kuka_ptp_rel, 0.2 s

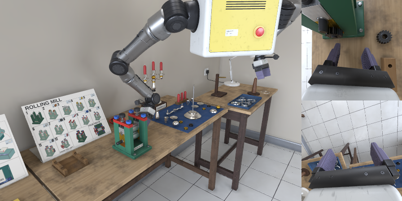R joints -63 125 16 118 89 -59 17, 327 -422 321, -31 -21 -93, -57 82 0, 94. L joints 45 44 -107 85 66 -87 -8, 266 367 84, -52 46 -72, 83 49 -29, 58. Torso joints 588. Base. Camera -878 466 625, 94 -13 -32, -14 -99 -2

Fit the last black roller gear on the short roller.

L: PTP_REL {A1 0.32, A2 3.97, A3 1.18, A4 2.12, A5 -0.70, A6 5.90, A7 -6.73}
